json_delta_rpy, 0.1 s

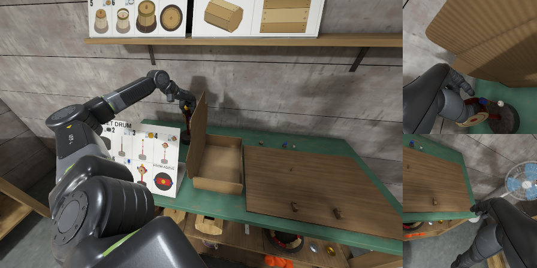R 419 -195 278, 0 0 -100, 100 0 0, 96, tips 15 -12 123, 21 106 124, 4 106 125, -13 107 122, -28 104 102. L 433 579 231, 14 15 -98, -93 35 -8, 7, tips 15 -30 125, 16 -60 126, 6 -45 63, -10 -43 56, -22 -41 51. Base. Head 48 38. Camera 61 66 599, 51 58 -63, 74 -67 -2

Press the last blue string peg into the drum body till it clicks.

{"right": {"position": {"x": -0.3, "y": -0.2, "z": 0.1}}, "left": {"position": {"x": -5.8, "y": 0.0, "z": 21.7}, "rotation": {"roll": -0.4, "pitch": -0.4, "yaw": 2.0}, "grip": 0.21, "thumb": {"thumb_x": 0.0, "thumb_y": -1.7, "thumb_z": 0.0}, "middle": {"middle_x": 0.0, "middle_y": -2.0, "middle_z": 3.3}, "ring": {"ring_x": 0.0, "ring_y": -0.8, "ring_z": 3.3}, "little": {"little_x": -0.1, "little_y": -0.8, "little_z": 2.1}}}
